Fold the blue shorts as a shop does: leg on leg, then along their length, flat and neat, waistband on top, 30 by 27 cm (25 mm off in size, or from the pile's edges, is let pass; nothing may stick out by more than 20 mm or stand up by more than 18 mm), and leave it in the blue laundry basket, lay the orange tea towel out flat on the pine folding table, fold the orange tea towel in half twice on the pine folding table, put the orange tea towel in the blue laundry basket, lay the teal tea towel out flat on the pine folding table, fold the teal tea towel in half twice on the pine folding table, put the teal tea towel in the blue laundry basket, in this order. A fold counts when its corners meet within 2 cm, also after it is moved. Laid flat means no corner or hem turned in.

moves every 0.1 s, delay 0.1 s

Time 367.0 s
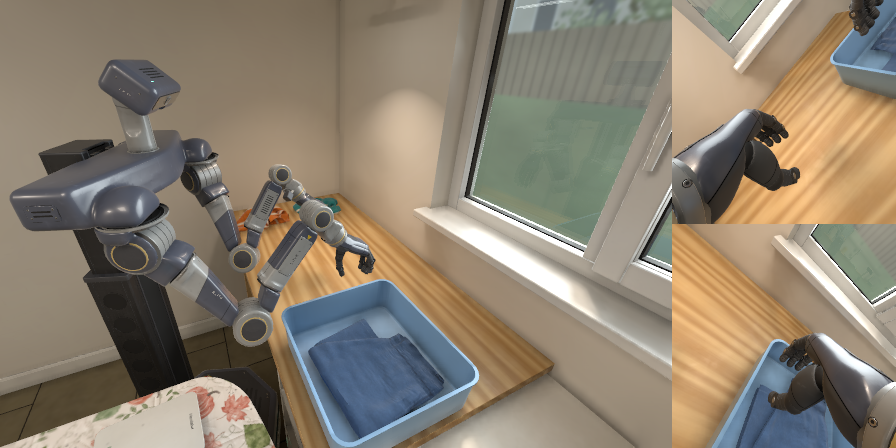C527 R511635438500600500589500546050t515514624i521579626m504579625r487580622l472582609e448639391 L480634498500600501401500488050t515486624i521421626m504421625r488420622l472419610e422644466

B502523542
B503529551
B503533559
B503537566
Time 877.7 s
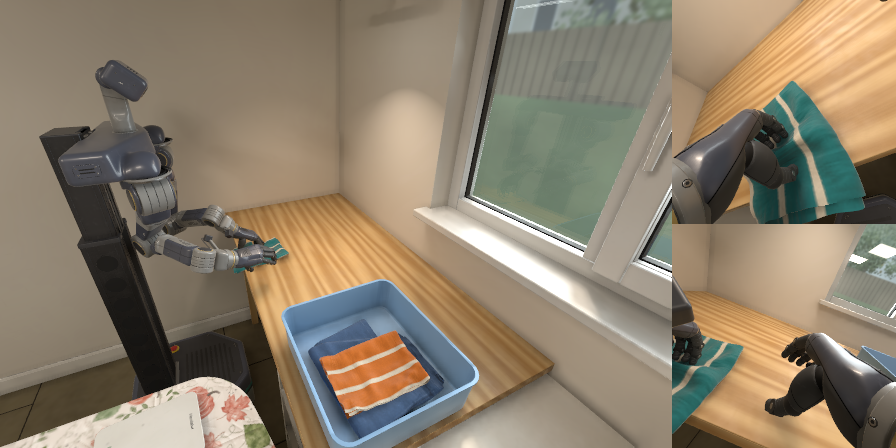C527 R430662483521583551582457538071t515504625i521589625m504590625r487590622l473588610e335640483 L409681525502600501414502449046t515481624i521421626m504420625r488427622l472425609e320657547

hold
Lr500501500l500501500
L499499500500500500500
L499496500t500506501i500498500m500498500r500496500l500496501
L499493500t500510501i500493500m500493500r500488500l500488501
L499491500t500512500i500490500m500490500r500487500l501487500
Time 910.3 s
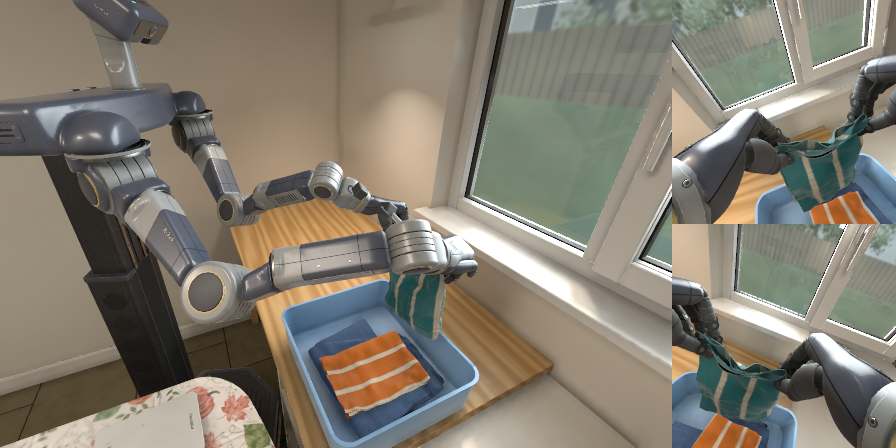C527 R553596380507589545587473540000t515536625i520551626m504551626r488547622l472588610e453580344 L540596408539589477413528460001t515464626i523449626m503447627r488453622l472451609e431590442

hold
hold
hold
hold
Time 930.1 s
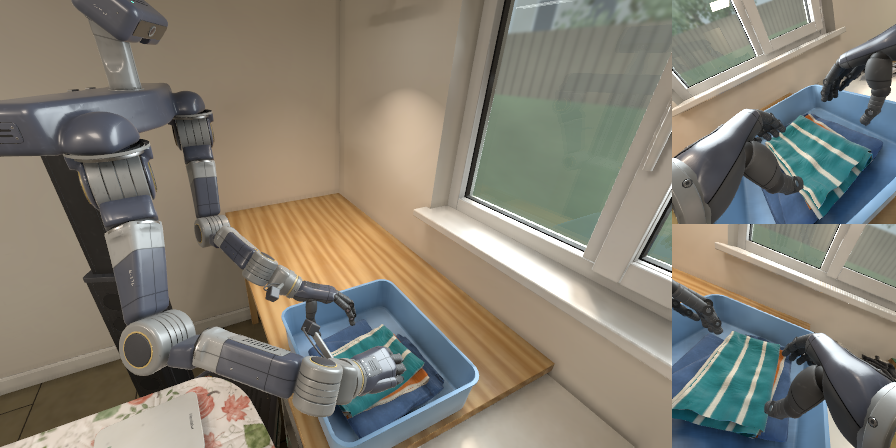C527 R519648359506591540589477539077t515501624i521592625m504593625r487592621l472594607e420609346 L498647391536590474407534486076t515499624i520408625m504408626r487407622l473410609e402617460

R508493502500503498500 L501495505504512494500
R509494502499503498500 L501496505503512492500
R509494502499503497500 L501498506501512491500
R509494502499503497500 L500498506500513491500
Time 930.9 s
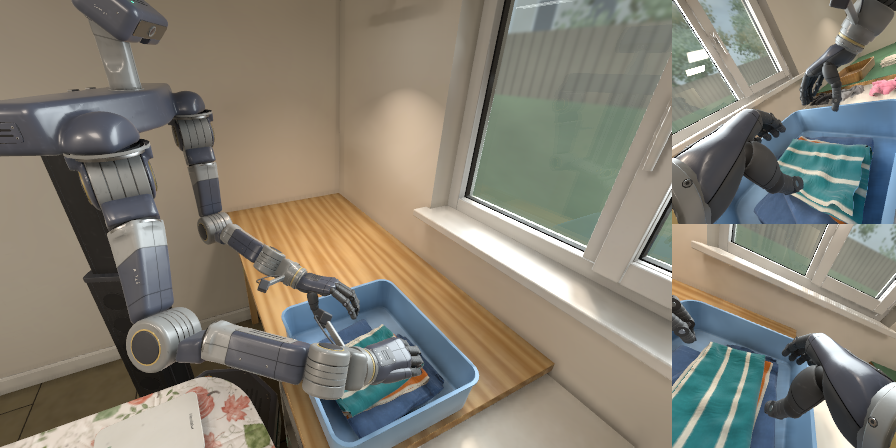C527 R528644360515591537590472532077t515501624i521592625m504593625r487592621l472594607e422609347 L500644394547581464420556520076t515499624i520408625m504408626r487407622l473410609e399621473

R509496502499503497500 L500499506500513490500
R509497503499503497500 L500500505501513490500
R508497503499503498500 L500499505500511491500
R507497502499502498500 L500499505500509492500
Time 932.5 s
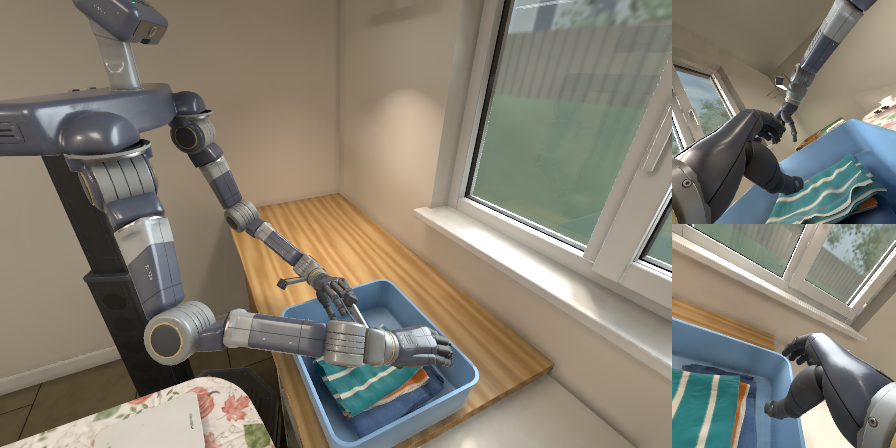C527 R544641363531591528591463517077t515501624i521592625m504593625r487592621l472594607e428609350 L501648399543549424478587544076t515499624i520408625m504408626r487407622l473410609e416619491

R504499503 L499502502498505496500
L499501501499503498500
hold
hold
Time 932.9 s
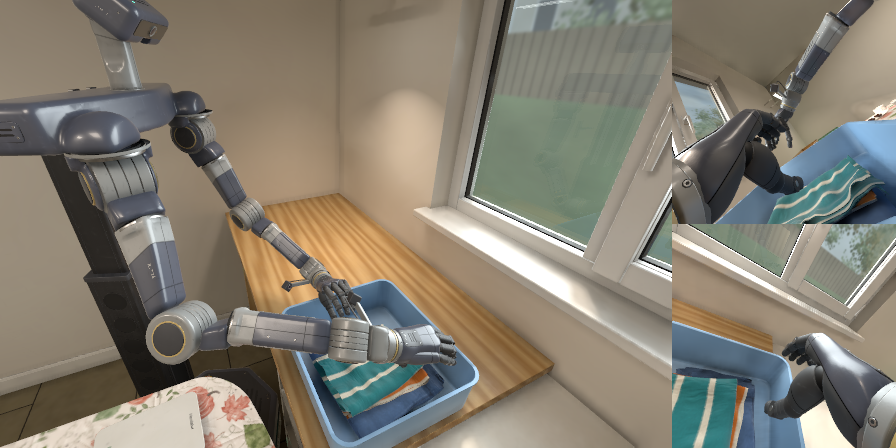C527 R546641364532591527591463516077t515501624i521592625m504593625r487592621l472594607e429608350 L501649399540545420485589543076t515499624i520408625m504408626r487407622l473410609e422616489

L498498501
hold
hold
L497498500503500502500
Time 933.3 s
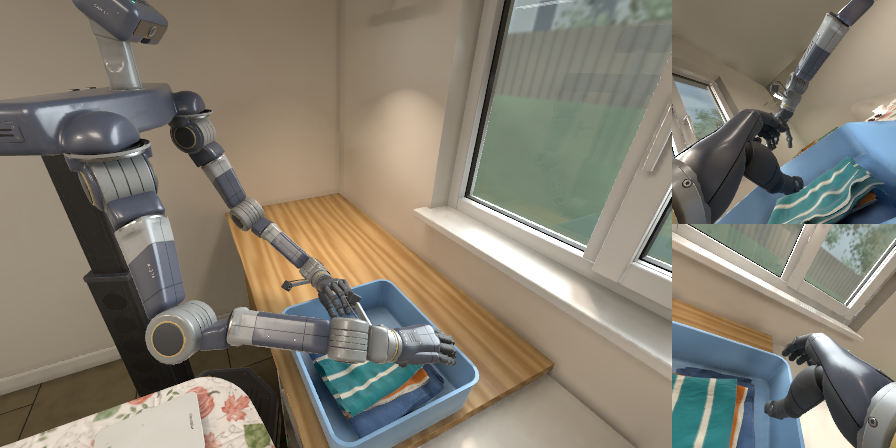C527 R546641364532591527591463516077t515501624i521592625m504593625r487592621l472594607e429608350 L501649399540545420485589543076t515499624i520408625m504408626r487407622l473410609e421616489

L495496499506501504500
L494495499508501505500
L493496498509501505500
L492496497510501506500
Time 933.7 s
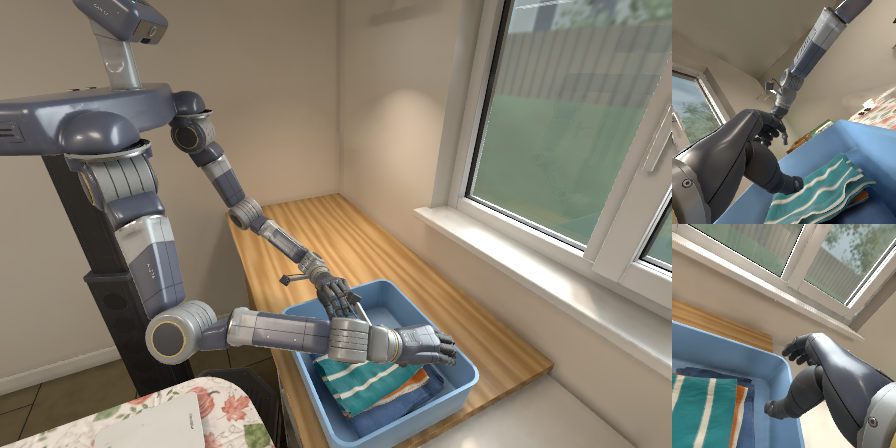C527 R546641364532591527591463516077t515501624i521592625m504593625r487592621l472594607e429608350 L499648398535557425480582553076t515499624i520408625m504408626r487407622l473410609e419617494

L492496497511502507500
L492496498512502507500
L492496498512501507500
L491496497512501508500
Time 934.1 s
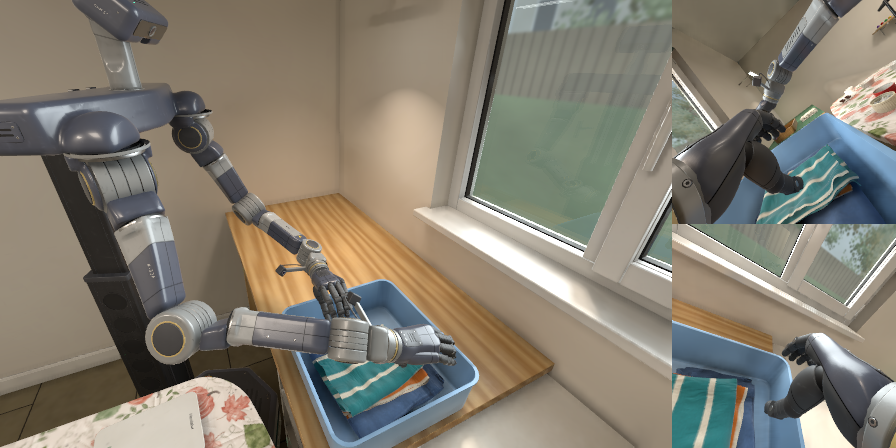C527 R546641364532591527591463516077t515501624i521592625m504593625r487592621l472594607e429608350 L495647397527573437473569568076t515499624i520408625m504408626r487407622l473410609e423615501

L490497497513501509500
L489502498513501510500
L488506498512501510500
L488510498512501511500
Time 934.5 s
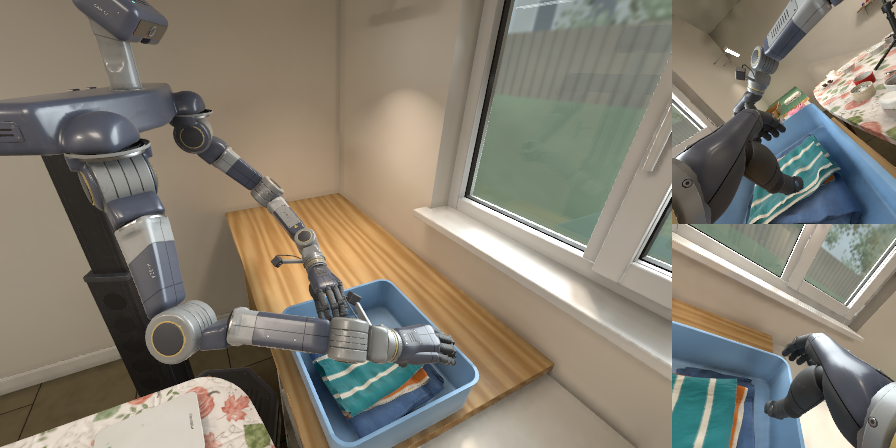C527 R546641364532591527591463516077t515501624i521592625m504593625r487592621l472594607e429608350 L491649397516586452467550580076t515499624i520408625m504408626r487407622l473410609e442598509

L488513498512500511500
L490514499512500511500
L492514499511500510500
L493515499511500509500e515476473
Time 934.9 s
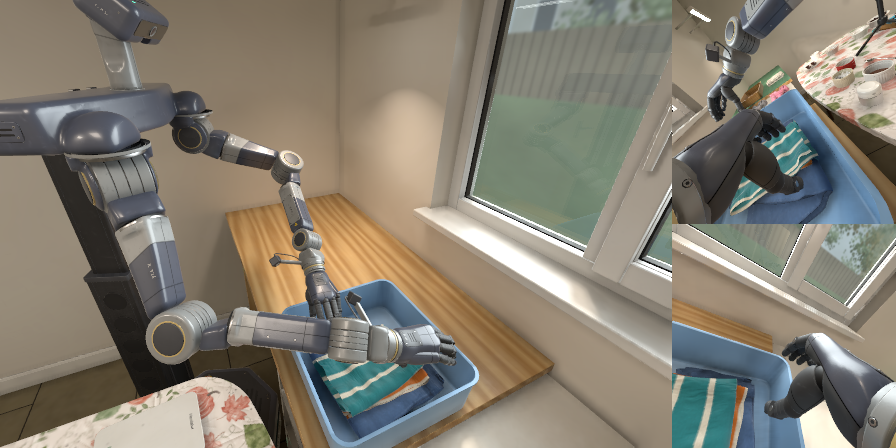C527 R546641364532591527591463516077t515501624i521592625m504593625r487592621l472594607e429608350 L487655396501595468461529587076t515499624i520408625m504408626r487407622l473410609e458576501

L494515499511499509500e510484473
L495515499510498508500e506490475
L496515498509498507500e503496476
L497515498507499506500e500501479
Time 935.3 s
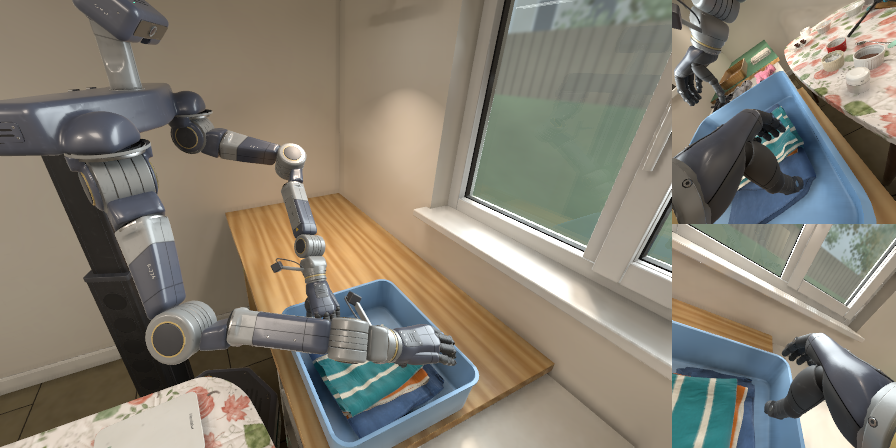C527 R546641364532591527591463516077t515501624i521592625m504593625r487592621l472594607e429608350 L485663396490598484456511589076t515499624i520408625m504408626r487407622l473410609e461571489

L497513498506499504500e499504483
L497507499504499502500e498504492
Le499502497
hold
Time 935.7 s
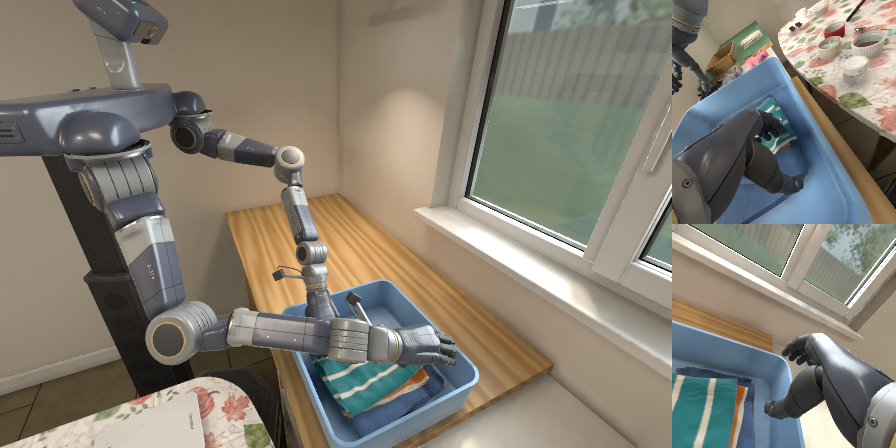C527 R546641364532591527591463516077t515501624i521592625m504593625r487592621l472594607e429608350 L484666395486598489455503589076t515499624i520408625m504408626r487407622l473410609e461571485

hold
L499500501
L499503501
L498506501
L498507501
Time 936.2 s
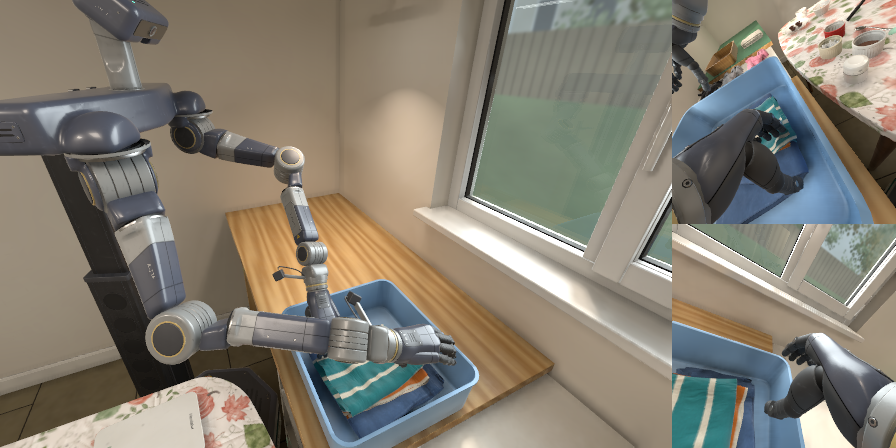C527 R546641364532591527591463516077t515501624i521592625m504593625r487592621l472594607e429608350 L484668396486598489455503589076t515499624i520408625m504408626r487407622l473410609e461573485

L498508500
L498508501
L498507501
L499508501
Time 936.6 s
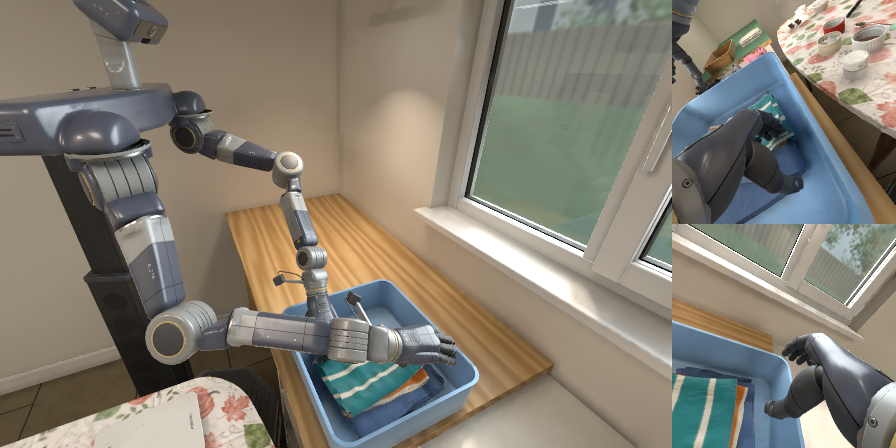C527 R546641364532591527591463516077t515501624i521592625m504593625r487592621l472594607e429608350 L484671396486598489455503589076t515499624i520408625m504408626r487407622l473410609e459577484

L499508500
L498508500
L498507501
L498506501
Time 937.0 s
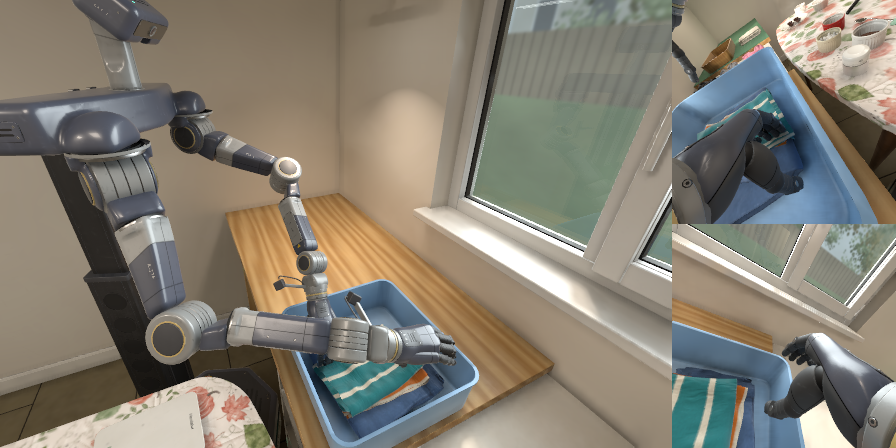C527 R546641364532591527591463516077t515501624i521592625m504593625r487592621l472594607e429608350 L484675395486598489455503589076t515499624i520408625m504408626r487407622l473410609e457581484

hold
hold
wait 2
Lm500499499
L498502502r501500500
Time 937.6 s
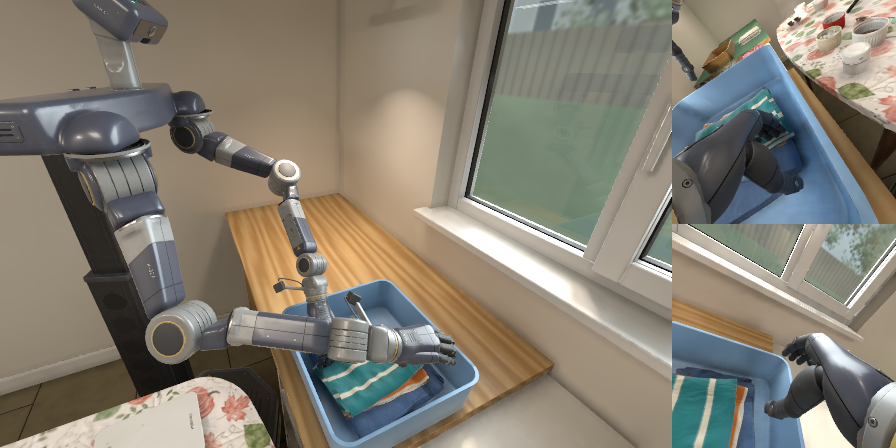C527 R546641364532591527591463516077t515501624i521592625m504593625r487592621l472594607e429608350 L484676395487598489455504589076t515499624i520408625m504408625r487407622l473410609e457582484

Lm500498500
hold
L498501501
hold
Lr499500500
Lm500498501
L497502501502500499500
L497503501503500496500
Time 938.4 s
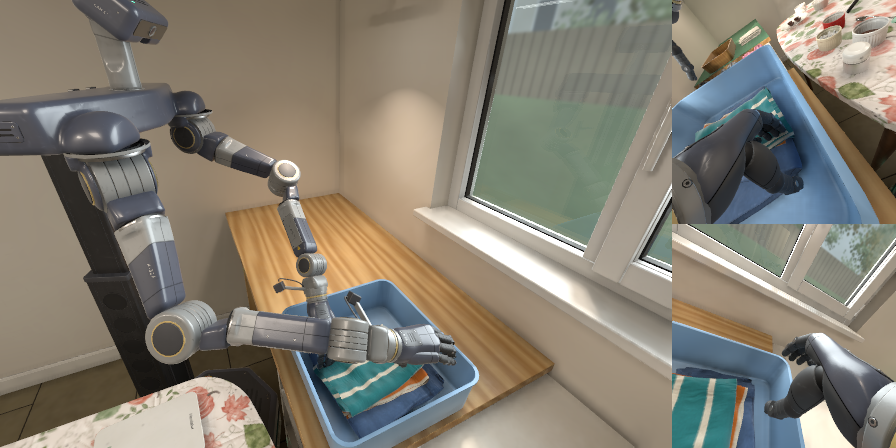C527 R546641364532591527591463516077t515501624i521592625m504593625r487592621l472594607e429608350 L484676395487599489455504589076t515499624i520408625m504408625r488407622l473409609e457581483

L497503500503500495500
L496502500504500495500
L496502500504500495500m499498501
L496503500504500496500
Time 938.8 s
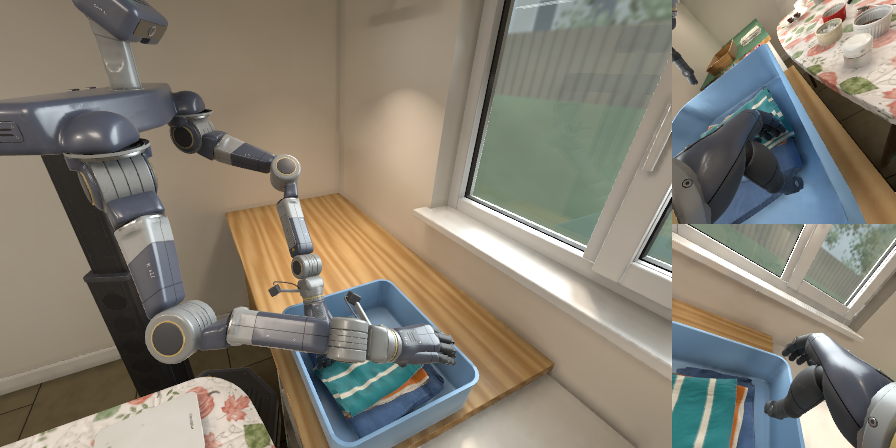C527 R546641364532591527591463516077t515501624i521592625m504593625r487592621l472594607e429608350 L484677395496600492455505589076t515499624i520408625m504408625r487407622l473409609e460572475

L497503501504500496500
L498503501503500497500
L498503501502500499500
hold
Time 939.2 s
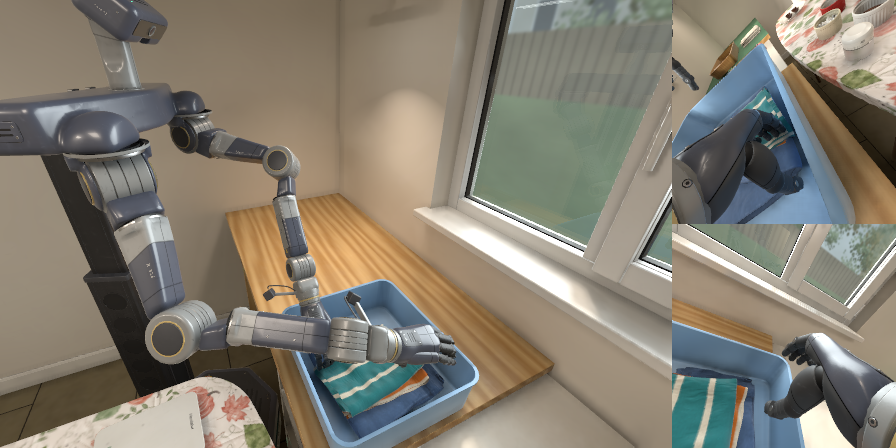C527 R546641364533591527591463516077t515501624i521592625m504593625r487592621l472594607e429608350 L484677395502600495455505589076t515499624i520408625m504409625r487407622l473409609e459565465

hold
hold
L499495501501500501500m499496501
L499492501
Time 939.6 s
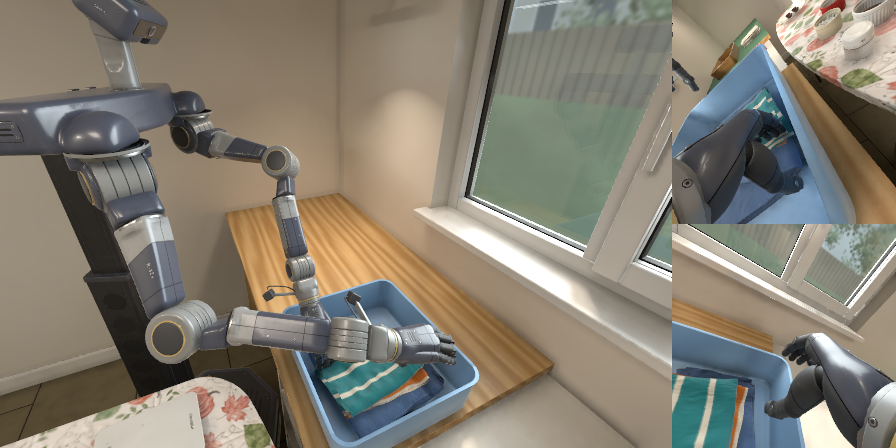C527 R546641364532591527591463516077t515501624i521592625m504593625r487592621l472594607e429608350 L484677395502600495456505589076t515499624i520408625m504409625r487407622l473409609e459565465

L499495502501500501500m499497501
hold
hold
hold
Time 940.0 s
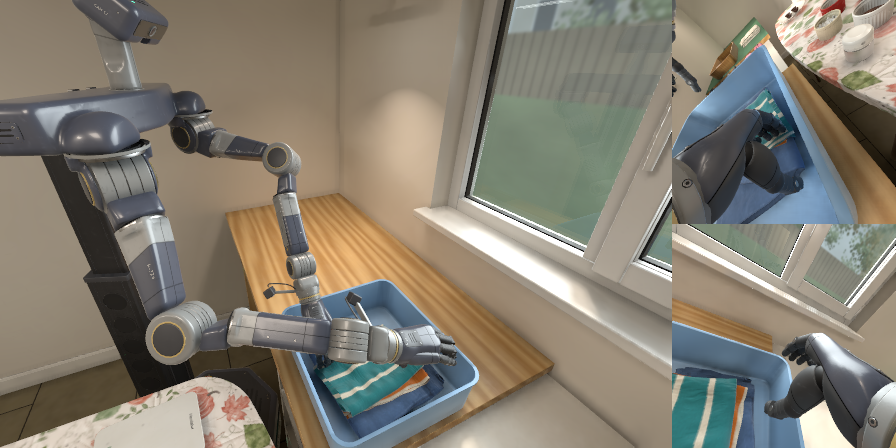C527 R546641364532591527591463516077t515501624i521592625m504593625r487592621l472594607e429608350 L484675395501600496456504590077t515499624i520408625m503405626r487407622l473409609e460563465

Lm500501500
hold
hold
Lm501502499
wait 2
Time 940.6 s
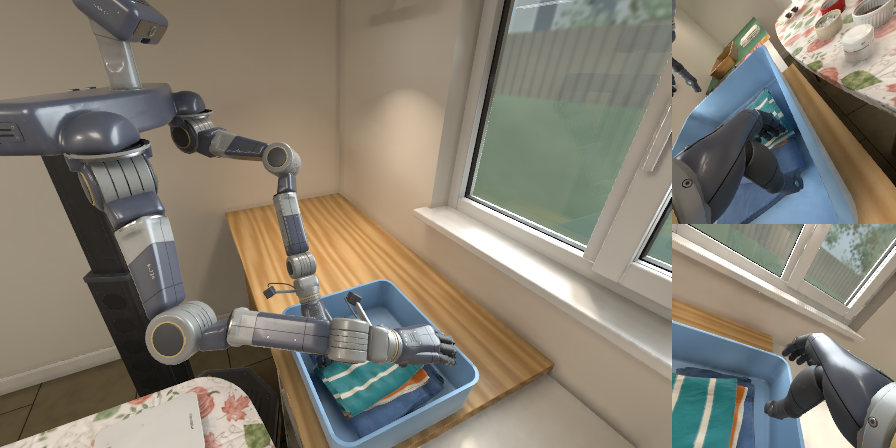C527 R546641364532591527591463516077t515501624i521592625m504593625r487592621l472594607e429608350 L484675395501600496456504590076t515499624i520408625m504407625r487407622l473409609e460563465

Lm500501500
Le501504506
hold
Lm500501500
hold
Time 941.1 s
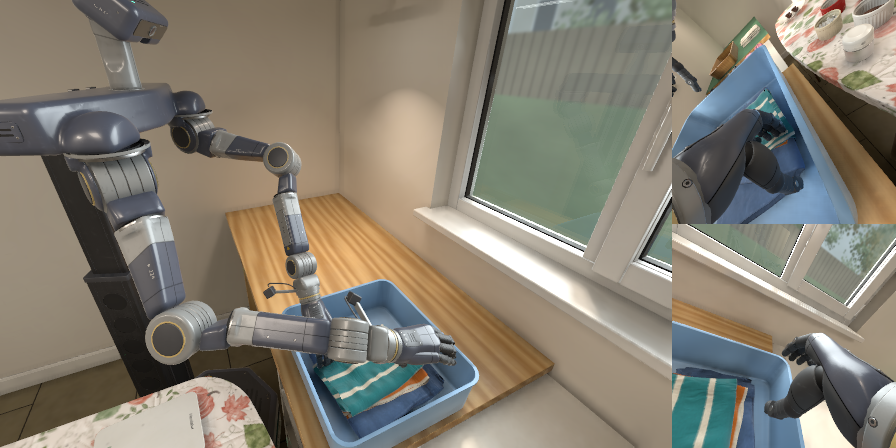C527 R546641364532591527591463516077t515501624i521592625m504593625r487592621l472594607e429608350 L484675395501600496456504590076t515499624i520408625m504407625r487407622l473409609e460563466

hold
L500493500497501498500e503506516
L501487499494502496500e505511529
L503482500492502493500e504516540
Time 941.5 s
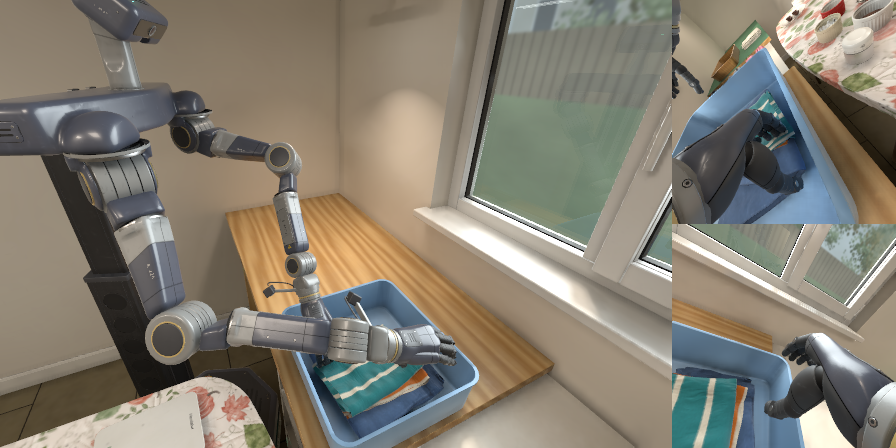C527 R546641363532591527591463516077t515501624i521592625m504593625r487592621l472594607e429608350 L485673394503600492457509590076t515499624i520408625m504408625r487407622l473409609e461565472

L505480500490502492500e501520542
L506480500489503492500m500499500e495527542
L505481499488503491500
L506483499487503490500
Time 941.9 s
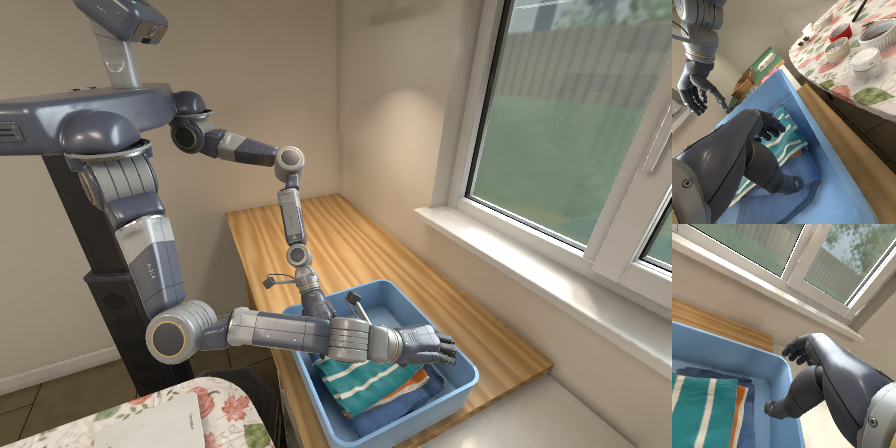C527 R546641364532591527591463516077t515501624i521592625m504593625r487592621l472594607e429608350 L488664393514596475462528588076t515499624i520408625m504408625r487407622l473409609e459576491

L506486500487503490500
L507490502487502491500
L507495503486502491500e439568509
L508499505486501490500e436560492
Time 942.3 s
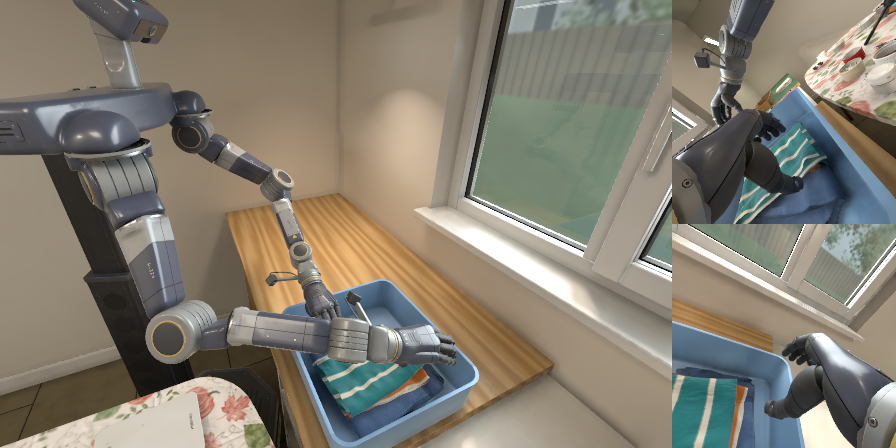C527 R546641364532591527591463516077t515501624i521592625m504593625r487592621l472594607e429608350 L492659392525586456471550582076t515499624i520408625m504407625r487407622l473409609e440602502

L508500506486500490500e445544480
L507502507487500491500e460528476
L507503507487500492500
L508502506487499492500
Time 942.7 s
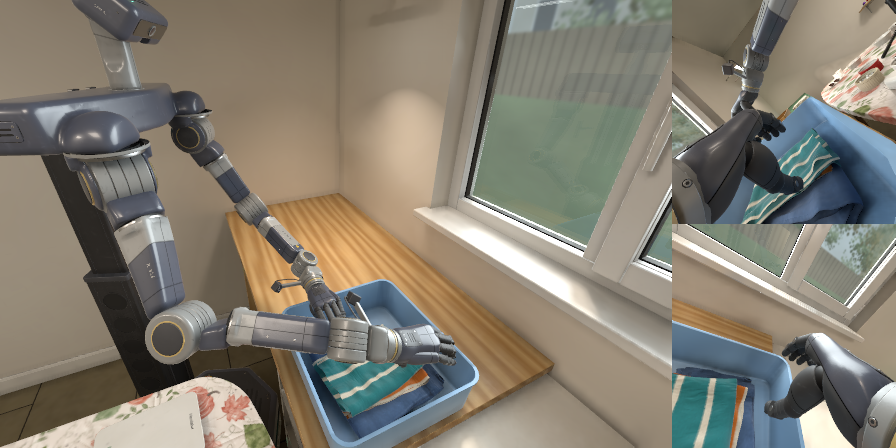C527 R546641364532591527591463516077t515501624i521592625m504593625r487592621l472594607e429608350 L495660394534574442478567571076t515499624i520408625m504407625r487407622l473409609e424615496

L507501505489499493500
L506502505491500494500
L505501505492500494500
L502502504495499497500
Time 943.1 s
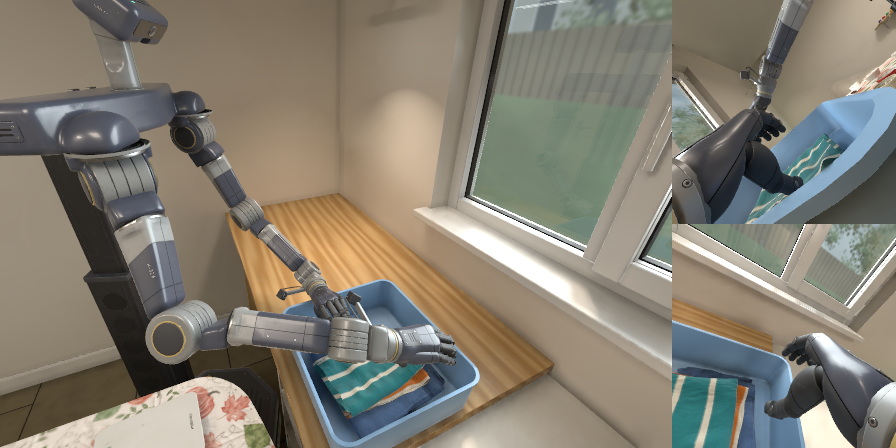C527 R546641364532591527591463516077t515501624i521592625m504593625r487592621l472594607e429608350 L499660395541560431485579560076t515499624i520408625m504407625r487407622l473409609e421616489

L501504503
hold
hold
L499498503
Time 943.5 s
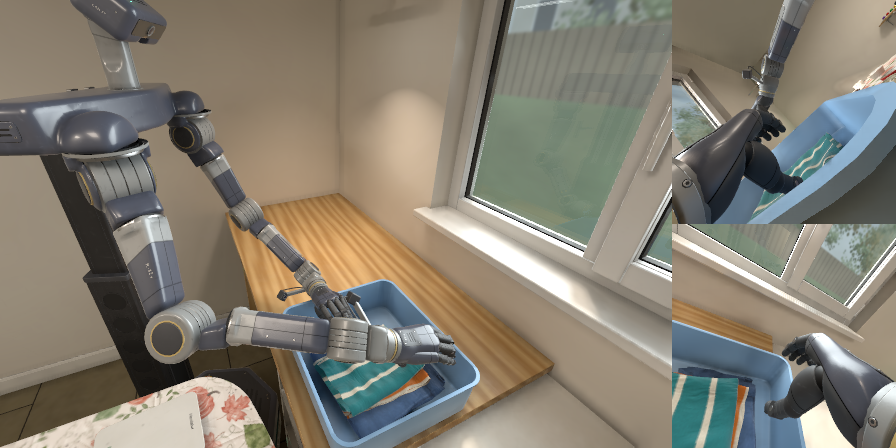C527 R546641364533591527591463516077t515501624i521592625m504593625r487592621l472594607e429608350 L499660395543560432484579560076t515499624i520408625m504407625r487407622l473409609e421616488

L498492503
L498488502
L498486501496502498500
L497487502496501499500
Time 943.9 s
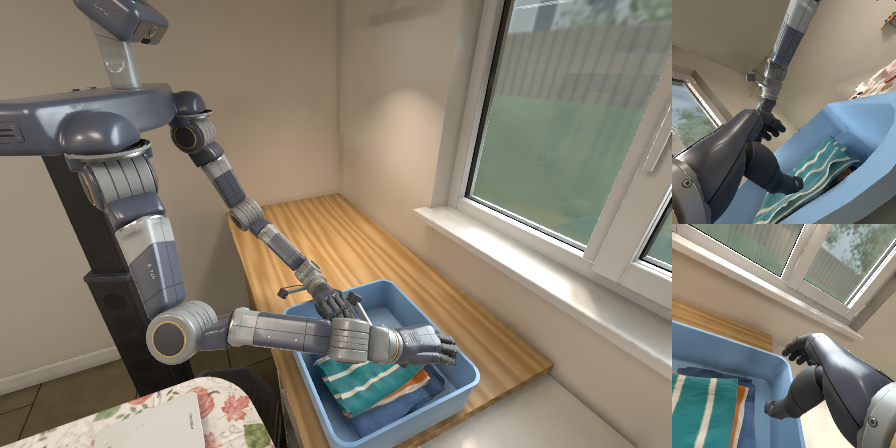C527 R546641364532591527591463516077t515501624i521592625m504593625r487592621l472594607e429608350 L499656396542557430485581557076t515499624i520408625m504407625r487407622l473409609e420617490

L498490502496501500500
L500492503494501500500
L502492505493501500500
L502493506492501500500
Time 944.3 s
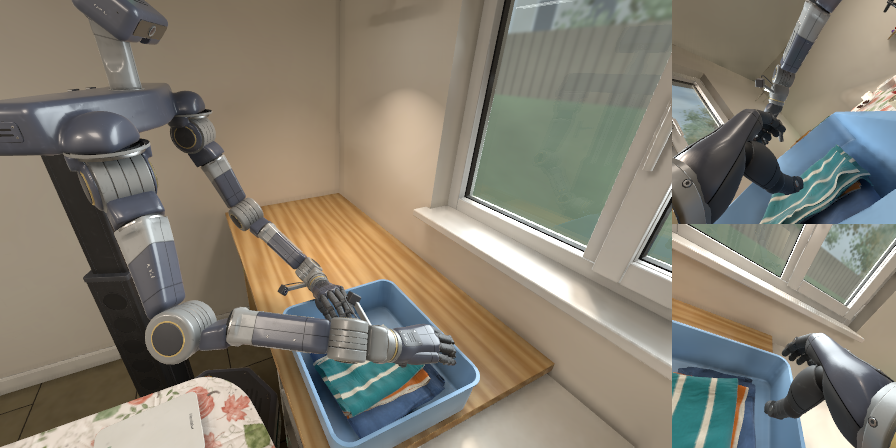C527 R546641364532591527591463516077t515501624i521592625m504593625r487592621l472594607e429608350 L500652397541552425486585551076t515499624i520408625m504407625r487407622l473409609e421617490

L502494507492502500500
L502496508492502500500
L503496508493501500500
L501498505496500500500
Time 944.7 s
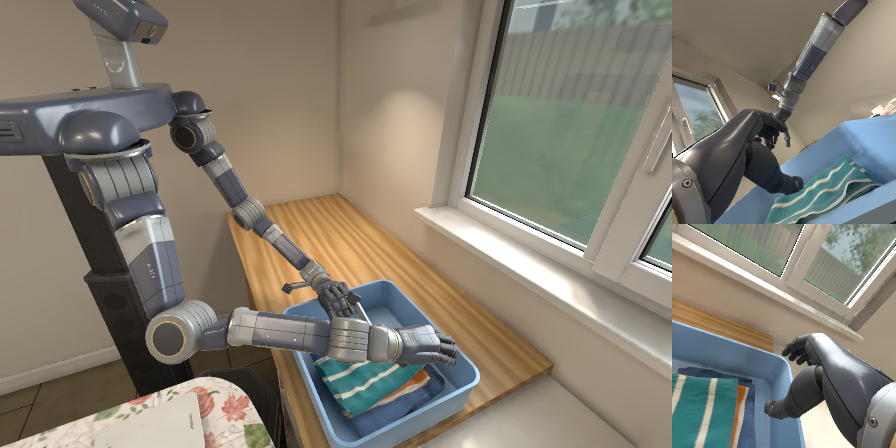C527 R546641364532591527591463516077t515501624i521592625m504593625r487592621l472594607e429608350 L501650399539543419486590541076t515499624i520408625m504407625r487407622l473409609e424615488

hold
L499499501
hold
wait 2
L498496501501500500500
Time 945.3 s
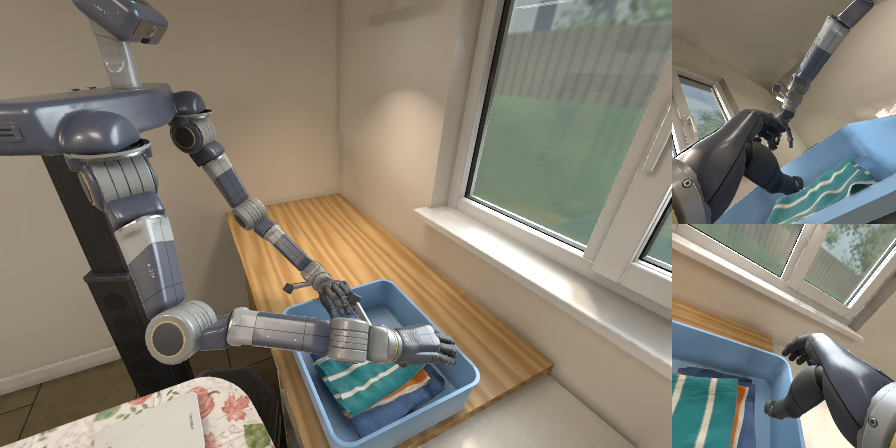C527 R546641364532591527591463516077t515501624i521592625m504593625r487592621l472594607e429608350 L502650400539542418486591540076t515499624i520408625m504407625r487407622l473409609e424615487

L498491500502500501500
L498489500502500501500
L498490501502500501500
L499494501
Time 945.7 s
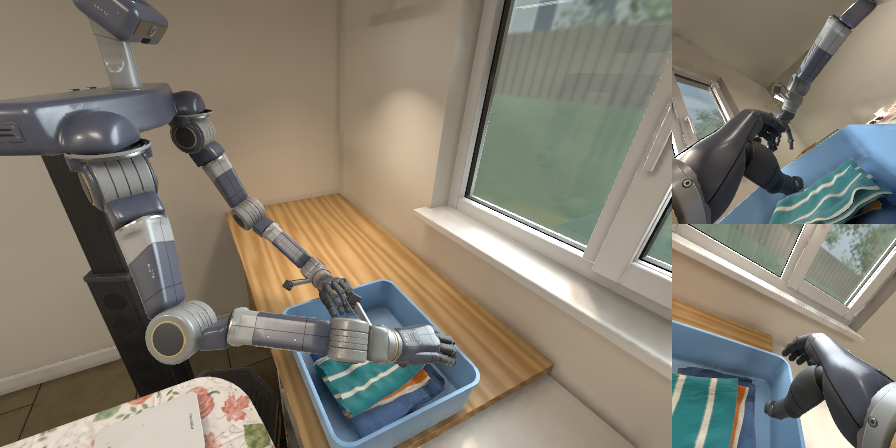C527 R546641364532591527591463516077t515501624i521592625m504593625r487592621l472594607e429608350 L501647400539544419485589542076t515499624i520408625m504407625r487407622l473409609e422616491

hold
hold
hold
L497499499502501501500t500495500i501506500m500504500r500504500l500504501
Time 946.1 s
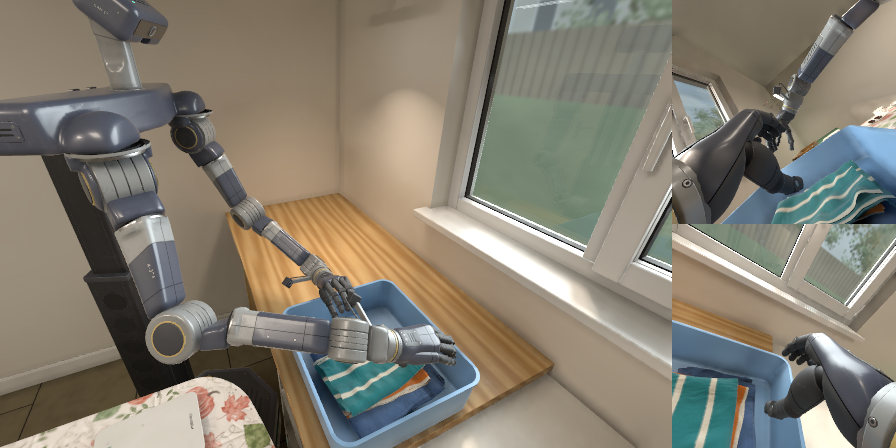C527 R546641364532591527591463516077t515501624i521592625m504593625r487592621l472594607e429608350 L501646400539545420485589543076t515499624i520408625m504407625r487407622l473409609e422616491

L495499498505502503500t500494500i501507500m500510500r500510500l500505501
L493499497506503504500t500494500i500507500m500505500r500505500l500504500
L493499497507503504500t500494500i500506500m500505500r500505500l499499499
L493500496508502505500t500496500i500503500m500501500r500503500l499498498
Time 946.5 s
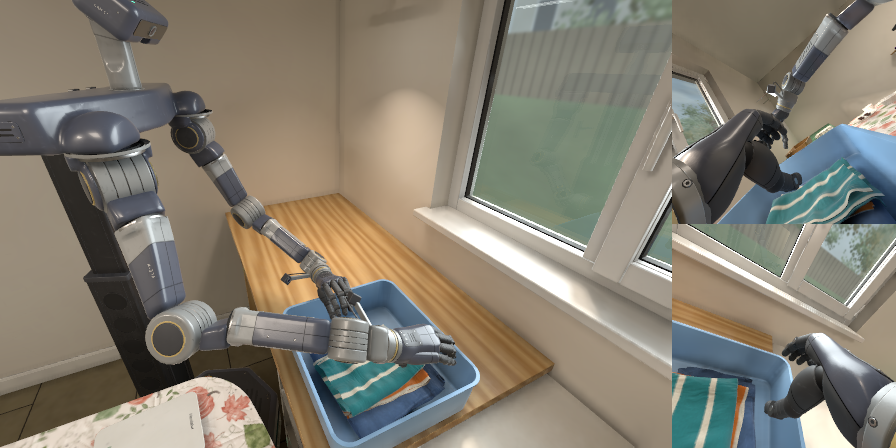C527 R546641364532591527591463516077t515501624i521592625m504593625r487592621l472594607e429608350 L499647398533554423482584551062t515492624i521416625m504414625r487414622l474418611e421616494

L493501495508502505500t500490500i500506500m500503500
L492502494508503506500t500497500i500502500m500501500
L492503493509504506500t500492500i500504500m500503500
L492504493510504506500t500503500i500498500m500501500
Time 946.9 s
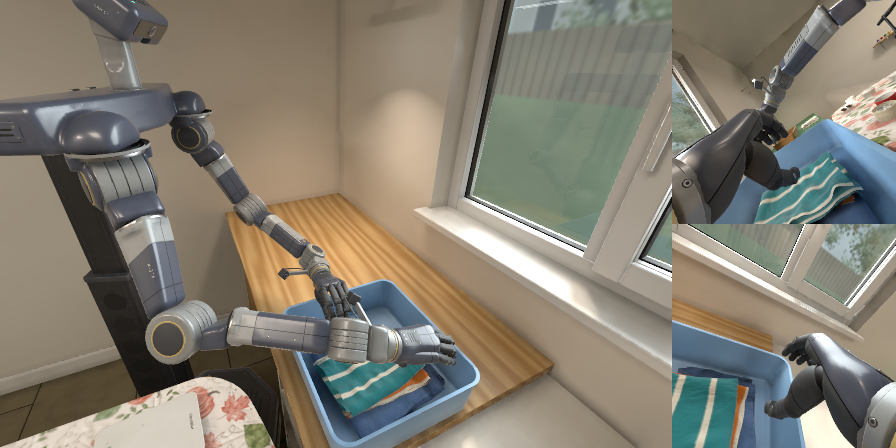C527 R546641364532591527591463516077t515501624i521592625m504593625r487592621l472594607e429608350 L496648395524567430478575563052t515485624i521420625m504417625r487417622l473415609e424615497

L492505492510503507500
L491507491510502507500
L490510491510501508500
L490512490510501508500
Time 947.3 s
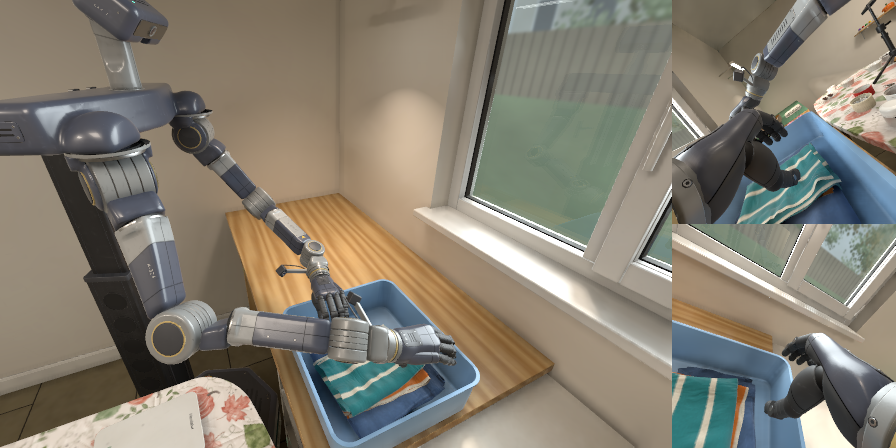C527 R546641364532591527591463516077t515501624i521592625m504593625r487592621l472594607e429608350 L492653391514579441472561574055t515488624i521418625m504418625r487417622l473415609e432609500

L492514490510501507500
L494515492509501507500
L495516493509501507500
L497516495506500504500
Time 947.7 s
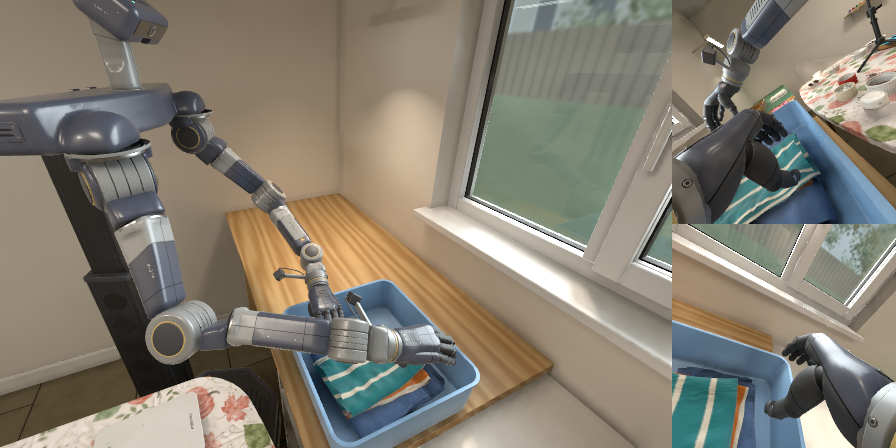C527 R546641364532591527591463516077t515501624i521592625m504593625r487592621l472594607e429608350 L489660388504588453468546583055t515488624i521418625m504418625r487417622l473415609e442602496

L498515497502500501500
L497515499
L498515500
L499514500
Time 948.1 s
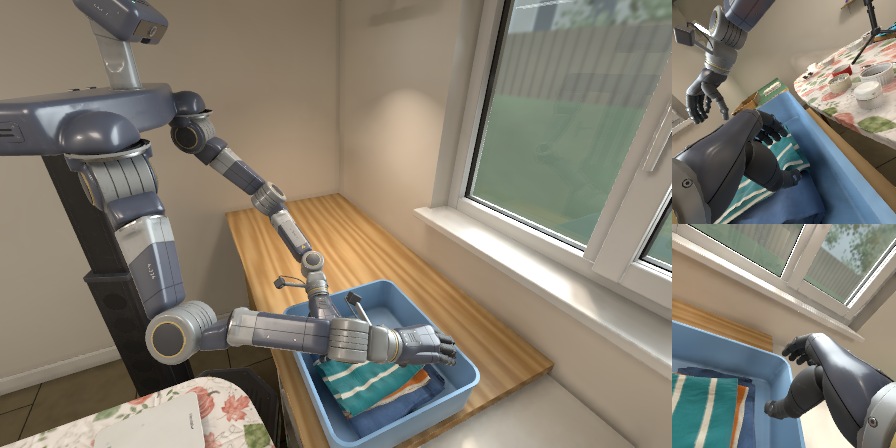C527 R546641364532591527591463516077t515501624i521592625m504593625r487592621l472594607e429608350 L489666387503589455467544584055t515488624i521418625m504418625r487417622l473415609e441603492

L499511500
L498506500
hold
L499499501
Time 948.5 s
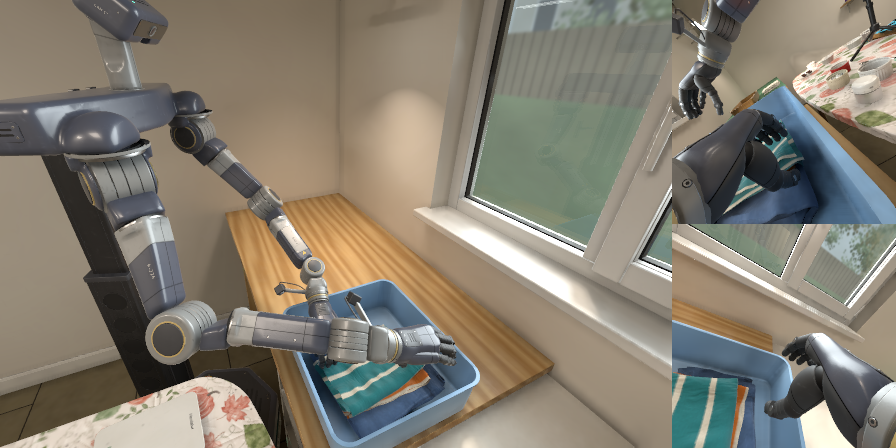C527 R546641364532591527591463516077t515501624i521592625m504593625r487592621l472594607e429608350 L489671386503589455467544584055t515488624i521418625m504418625r487417622l473415609e438606488

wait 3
L499501500
L499502499
L499503499
L500502499
